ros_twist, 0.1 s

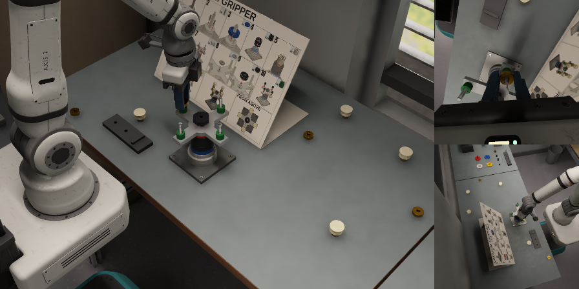R 396 -39 155, 0 1 -100, 90 44 0, 24. Base. Camera -301 -833 1068, 50 49 -71, 70 -72 0

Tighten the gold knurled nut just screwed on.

twist: {linear: {x: 0.003, y: 0.003, z: 0.001}, angular: {x: -0.01, y: -0.01, z: -2.08}}
gripper: {position: 0.013}
cmd_vel: {linear: {x: 0.000, y: 0.000}, angular: {z: 0.00}}
